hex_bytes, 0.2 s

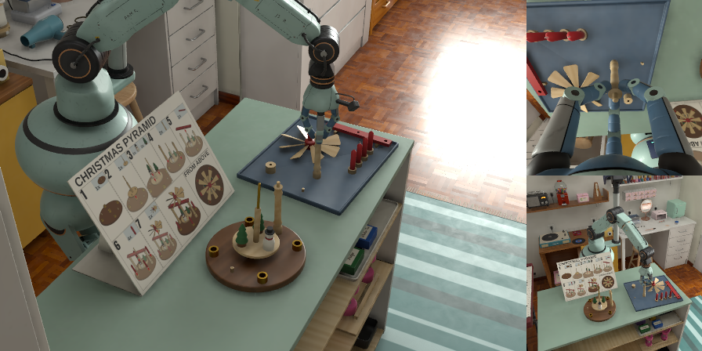R 142 974 1514, 0 100 0, -89 0 -45, 14, tips 0 -14 147, 14 8 147, -14 8 148. Base. Camera 1114, 0 59 81, 100 0 0

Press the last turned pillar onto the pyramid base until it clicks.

800800800800800800FFF8008DE7846EF76273E91676B731800800800
